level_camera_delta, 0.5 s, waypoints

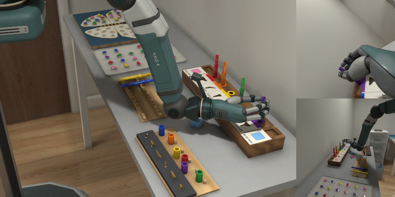R 308 629 943, 92 -9 38, 38 0 -92, 13, tips 15 33 124, 21 61 125, 4 62 125. Base. Camera 747, 0 55 84, 100 1 0

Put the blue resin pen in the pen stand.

R495478500500500501502t500498500i500501500m500501500
